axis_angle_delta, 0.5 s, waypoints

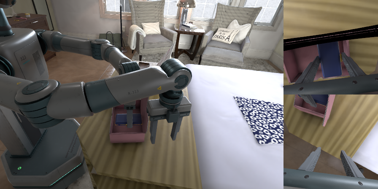R 761 -392 181, 0 0 -100, 98 21 0, 68. L 632 -210 93, 0 0 -100, 5 -100 0, 74. Base. Camera 657 -763 641, 4 81 -59, 100 -2 4

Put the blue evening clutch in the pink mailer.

right position: 0.0 0.0 0.0
left position: 0.0 0.1 -5.7; rotation: 0.60 -0.74 0.29 0.1; gripper: 6.9
base: 0.0 0.0 0.0
